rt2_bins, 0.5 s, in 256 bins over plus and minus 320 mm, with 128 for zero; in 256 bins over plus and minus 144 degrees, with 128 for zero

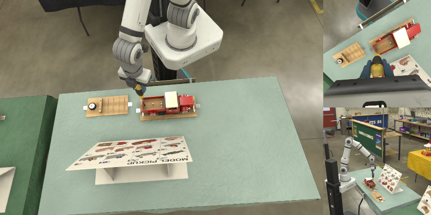R 266 -326 231, 0 -1 -100, 75 66 -1, 31. Base. Camera 658 -393 892, -37 14 -92, 48 88 -6

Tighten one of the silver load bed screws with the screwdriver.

0 129 128 128 129 128 73 205 128 128 128
